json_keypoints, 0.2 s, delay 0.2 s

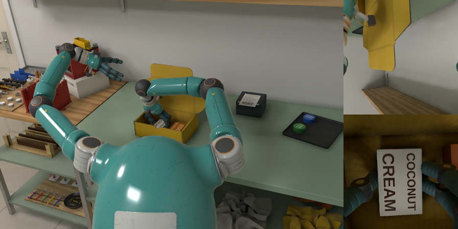R 559 66 23, 30 -19 -93, -35 -93 8, 44, tips 0 -32 145, 12 30 146, -12 29 146. L 620 239 271, 22 -86 -46, 98 20 9, 126, tips 0 75 145, 12 -74 146, -12 -73 146. Base. Camera -953 -219 942, 86 13 -49, 11 -99 -7
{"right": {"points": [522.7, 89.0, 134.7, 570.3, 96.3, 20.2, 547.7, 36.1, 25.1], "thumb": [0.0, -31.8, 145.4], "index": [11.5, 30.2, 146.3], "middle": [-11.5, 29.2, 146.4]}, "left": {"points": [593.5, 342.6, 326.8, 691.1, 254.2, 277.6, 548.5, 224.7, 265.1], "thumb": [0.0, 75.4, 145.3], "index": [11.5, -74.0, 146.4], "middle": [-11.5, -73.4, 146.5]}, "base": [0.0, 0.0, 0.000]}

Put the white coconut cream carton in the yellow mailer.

{"right": {"points": [523.5, 88.7, 131.7, 572.4, 100.5, 16.4, 545.9, 29.9, 22.7], "thumb": [0.0, -39.4, 145.1], "index": [11.5, 37.7, 146.4], "middle": [-11.5, 37.2, 146.5]}, "left": {"points": [593.9, 342.9, 326.6, 691.3, 254.6, 277.4, 548.8, 225.0, 264.9], "thumb": [0.0, 75.3, 145.3], "index": [11.5, -74.3, 146.1], "middle": [-11.5, -73.8, 146.3]}, "base": [0.1, -0.2, 0.000]}
